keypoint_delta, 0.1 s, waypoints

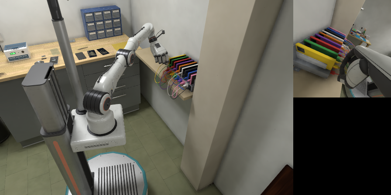R 135 743 1383, 21 98 2, 38 -7 -92, 0, tips 25 57 154, 28 75 157, 9 62 94, -14 58 84, -30 57 76. Base. Camera 1728, -1 61 79, 100 1 0

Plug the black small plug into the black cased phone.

R505500501496500504499500496t500508495i501491494m500500497r499500497l501500499 B500500500
